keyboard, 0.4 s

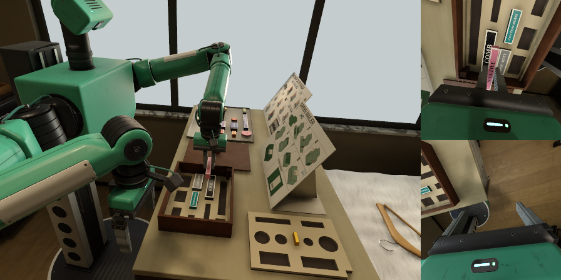R -134 435 390, 1 100 0, -19 0 -98, 110. L 19 536 764, 1 100 1, -100 0 9, 15. Base. Camera 1469, 2 49 87, 100 -4 0

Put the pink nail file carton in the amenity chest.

L> a2 s95 x5
